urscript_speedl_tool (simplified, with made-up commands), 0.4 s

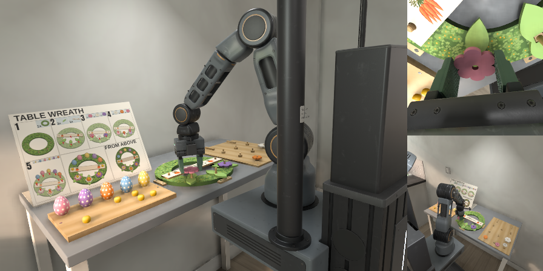R -61 298 896, 0 100 0, 97 0 24, 52. Base. Camera 347, -1 21 98, 100 6 0

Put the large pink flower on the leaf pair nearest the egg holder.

speedl(in_tool([0.001, 0.001, 0.053, 0.00, 0.00, -0.01]), a=5)
rq_move(143)
set_base([0.000, 0.000, 0.000])
